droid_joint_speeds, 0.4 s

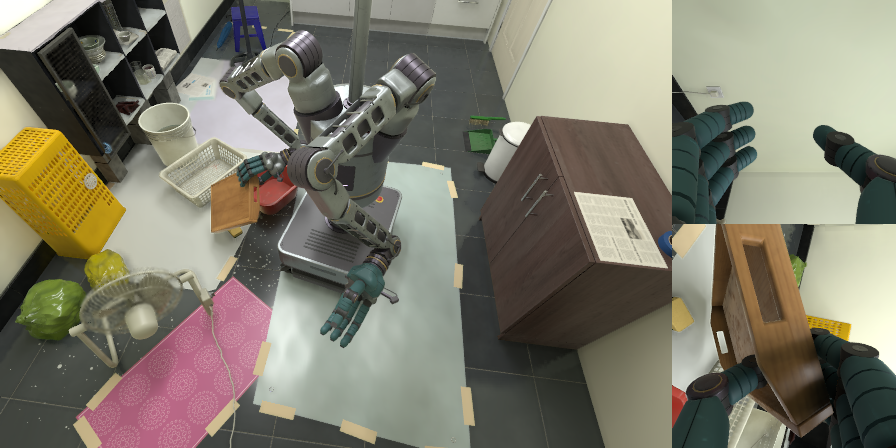R joints 105 99 -12 104 -55 -109 -30, 58 -540 431, 62 -71 -34, 29 -20 94, 7, tips 0 -20 232, 37 15 235, 0 16 235, -37 15 235. L joints -21 99 -48 117 11 -112 -146, 745 206 746, 98 -21 1, -1 1 100, 84, tips 0 57 232, 37 -55 235, 0 -55 235, -37 -55 235. Torso joints 9. Camera 1103 293 1772, -57 -17 -81, -33 94 3

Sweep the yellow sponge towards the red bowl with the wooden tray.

[0.27, 0.02, 0.47, 0.16, -0.07, 0.06, -0.14, 1.00, 0.000, 0.000, 0.000, 0.000, 0.000, 0.000, 0.000, 0.000, 0.000, 0.000, 0.000, 0.000, 0.00, 0.00, 0.00, 0.00, 0.00, 0.00, 0.00, 0.58, 0.000, 0.000, 0.000, 0.000, 0.000, 0.000, 0.000, 0.000, 0.000, 0.000, 0.000, 0.000, 0.000]
